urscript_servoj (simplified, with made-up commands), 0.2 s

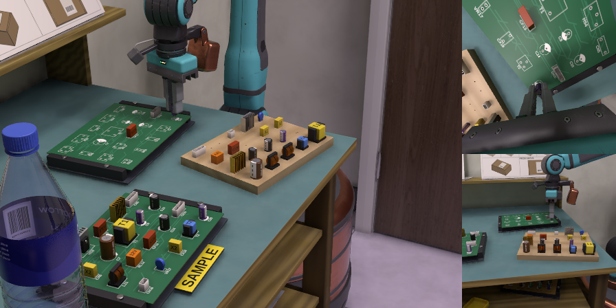R joints -16 -14 119 0 74 -157, 488 120 902, 0 0 -100, -14 -99 0, 12. Camera 1655 1109 1582, -72 -52 -46, -58 82 -2
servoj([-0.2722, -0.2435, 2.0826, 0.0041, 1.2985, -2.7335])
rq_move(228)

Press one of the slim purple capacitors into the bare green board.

servoj([-0.2733, -0.2408, 2.0991, 0.0043, 1.2789, -2.7327])
rq_move(255)
